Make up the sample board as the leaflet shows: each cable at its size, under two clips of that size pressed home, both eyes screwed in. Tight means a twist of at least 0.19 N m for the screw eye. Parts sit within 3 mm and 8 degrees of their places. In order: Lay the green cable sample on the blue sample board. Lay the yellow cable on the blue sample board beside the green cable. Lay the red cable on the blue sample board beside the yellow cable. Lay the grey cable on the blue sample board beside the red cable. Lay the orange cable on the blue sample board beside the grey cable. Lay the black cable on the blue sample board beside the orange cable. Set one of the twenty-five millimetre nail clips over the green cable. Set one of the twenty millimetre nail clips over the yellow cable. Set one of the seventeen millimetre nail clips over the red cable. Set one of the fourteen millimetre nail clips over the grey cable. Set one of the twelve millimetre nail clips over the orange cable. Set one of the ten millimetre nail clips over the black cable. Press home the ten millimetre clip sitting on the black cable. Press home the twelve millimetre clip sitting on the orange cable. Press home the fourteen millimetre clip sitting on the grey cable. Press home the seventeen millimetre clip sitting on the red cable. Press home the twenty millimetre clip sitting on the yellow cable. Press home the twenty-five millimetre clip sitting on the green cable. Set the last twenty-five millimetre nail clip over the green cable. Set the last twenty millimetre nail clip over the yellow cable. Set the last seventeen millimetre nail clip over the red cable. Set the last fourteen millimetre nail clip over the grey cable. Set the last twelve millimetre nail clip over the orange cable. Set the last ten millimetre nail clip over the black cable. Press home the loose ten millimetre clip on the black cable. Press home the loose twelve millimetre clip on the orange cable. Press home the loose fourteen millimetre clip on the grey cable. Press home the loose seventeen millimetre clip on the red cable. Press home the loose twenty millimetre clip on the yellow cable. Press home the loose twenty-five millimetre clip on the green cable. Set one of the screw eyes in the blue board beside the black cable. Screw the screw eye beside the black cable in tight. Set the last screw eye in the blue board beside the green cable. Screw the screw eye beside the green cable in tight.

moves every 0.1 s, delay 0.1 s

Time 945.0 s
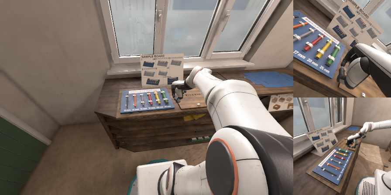C542 R545623386501600500486500599000t525551654i526580657m509564589r485561579l468559572e533535256 E493542

R449499499
R449499499
R448500499
R448500499
R449500499
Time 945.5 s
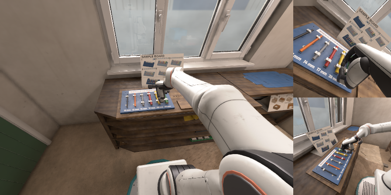C542 R517623385501600500486500599000t525551654i526580657m509564589r485561579l468559572e538536254 E493542

R448499499
R448499499
R448499499
R450502499
R453505499
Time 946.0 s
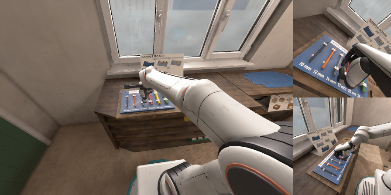C542 R488623385501600500486500599000t525551654i526580657m509564589r485561579l468559572e538535262 E493542

R464511499
R482517499
R495515499501500501500
R500507499
hold
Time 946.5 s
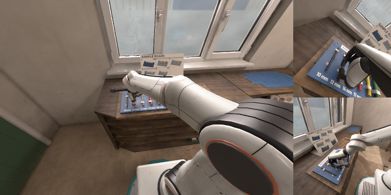C542 R475630384501600500486500599000t525551654i526580657m509564589r485561579l468559572e536535268 E493542

R502500500
hold
R501502500
R501507501500502500500
R501509501500503500500
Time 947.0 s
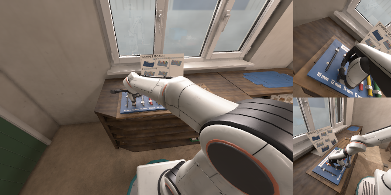C542 R475631384500600500487500599000t525551654i526580657m509564589r485561579l468559572e535535268 E493542

R501506500
R501502500
R501502500
R501503499
R501504499
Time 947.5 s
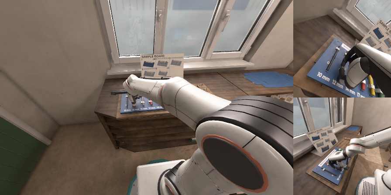C542 R475634385500600500489500599000t525551654i526580657m509564589r485561579l468559572e535535269 E493542

hold
hold
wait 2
R501500500
R502500500
hold
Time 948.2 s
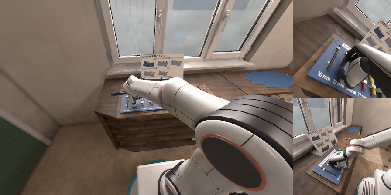C542 R475635384500600500489500599000t525551654i526580657m509564589r485561579l468559572e535535270 E493542

hold
hold
Rt500503499i500497499
Rt500499500i500499500
Ri500501500
Rt500498500i500502500
